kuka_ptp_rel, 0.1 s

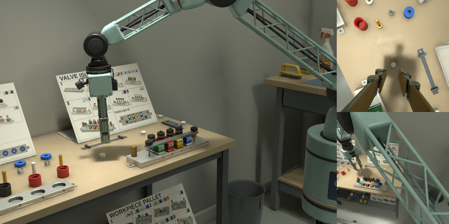R joints 71 49 69 0 64 -4, 339 -894 88, -2 3 -100, -91 -40 0, 38. Torso joints 21. Base. Camera 1758 -305 621, -93 -23 -28, -23 97 -2

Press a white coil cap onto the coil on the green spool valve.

PTP_REL {A1 -0.01, A2 0.43, A3 -0.01, A4 0.07, A5 -0.58, A6 -0.01}
